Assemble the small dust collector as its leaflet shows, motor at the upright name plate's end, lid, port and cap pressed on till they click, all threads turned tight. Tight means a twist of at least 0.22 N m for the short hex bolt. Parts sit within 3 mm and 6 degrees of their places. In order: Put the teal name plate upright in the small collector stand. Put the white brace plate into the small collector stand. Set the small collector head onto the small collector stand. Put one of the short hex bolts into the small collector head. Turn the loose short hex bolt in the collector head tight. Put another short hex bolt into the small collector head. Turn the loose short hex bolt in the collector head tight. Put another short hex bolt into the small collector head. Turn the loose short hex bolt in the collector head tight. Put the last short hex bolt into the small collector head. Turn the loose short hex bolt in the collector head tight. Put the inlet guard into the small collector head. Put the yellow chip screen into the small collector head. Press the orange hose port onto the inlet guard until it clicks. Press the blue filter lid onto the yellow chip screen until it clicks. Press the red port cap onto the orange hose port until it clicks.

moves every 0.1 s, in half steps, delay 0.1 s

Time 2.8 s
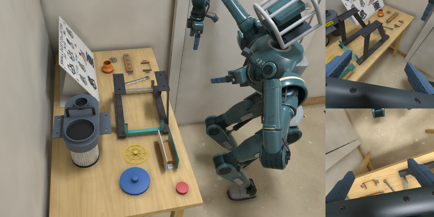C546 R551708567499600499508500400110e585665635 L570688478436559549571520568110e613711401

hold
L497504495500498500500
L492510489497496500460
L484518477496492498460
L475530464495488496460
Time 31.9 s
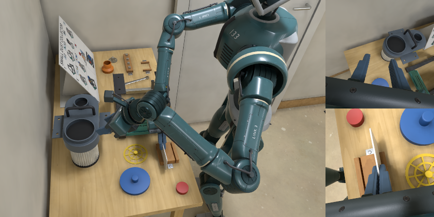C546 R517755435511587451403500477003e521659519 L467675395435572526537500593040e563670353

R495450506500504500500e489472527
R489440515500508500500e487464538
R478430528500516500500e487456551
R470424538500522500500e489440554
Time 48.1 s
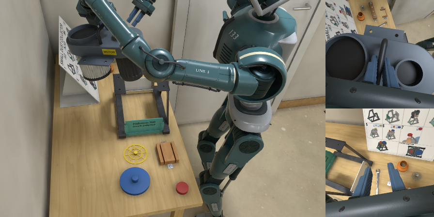C546 R471691575443569455437499578033e576640613 L461642482516587547595499470012e506633419

L547492526501534502500e501486512
L547496526500534500500e502486513
L546500524500534500500e502486513
L545502522501534502500e500486514
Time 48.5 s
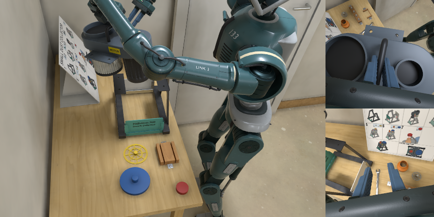C546 R471691575443569455437499578033e576640613 L470644487526587542586499448012e506632421

L543506524501534502500e500488517
L542510525498534501500e500486522
L540512526500536500500e501486526
L536514524501536502500e501486526
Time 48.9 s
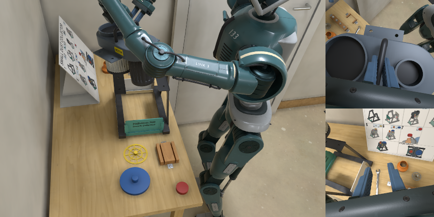C546 R471691575443569455437499578033e576640613 L479650493537587533568499427012e506631424

L533514523501534502500e502486528
L530516523500534503500e503488532
L530518523500534500500e504490537
L526520523500532500500e505490538
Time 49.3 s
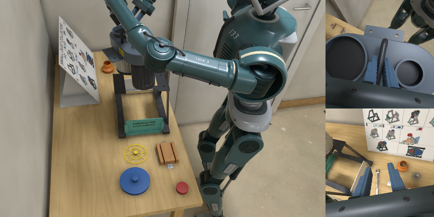C546 R471691575443569455437499578033e576640613 L487658499545587520542499409012e507631429

L521526520500528500500e504500537
L516532516500524503500
L511544509498516501500
L508550504500510500500
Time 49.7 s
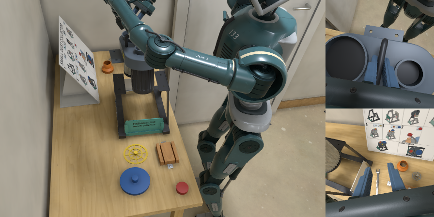C546 R471691575443569455437499578033e576640613 L492668504549587510522499402012e507633436

L504558499
L502560499
L500556497
L502548499
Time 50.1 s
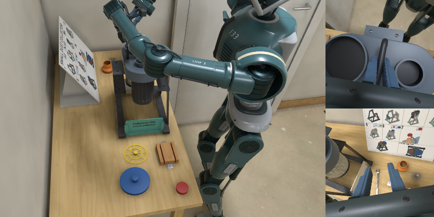C546 R471691575443569455437499578033e576640613 L492684504549587509519500402012e506641436

L502538499
L500526500
L499512498
L500502497
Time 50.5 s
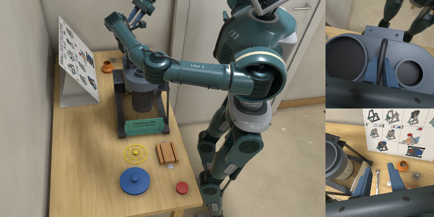C546 R471691575443569455437499578033e576640613 L492695504549587509519500402012e506647435

hold
hold
L500482500
hold
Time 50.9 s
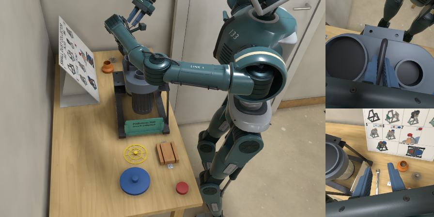C546 R471691575443569455437499578033e576640613 L493697504549587509519499402012e506649435

L500484500
hold
L500486500500502500500
L502488499
L503492500
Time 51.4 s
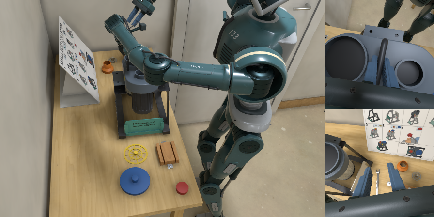C546 R471691575443569455437499578033e576640613 L493697504549587509519499402012e506649435

L503494500502500499500
L503494500
L501494502
L500494500
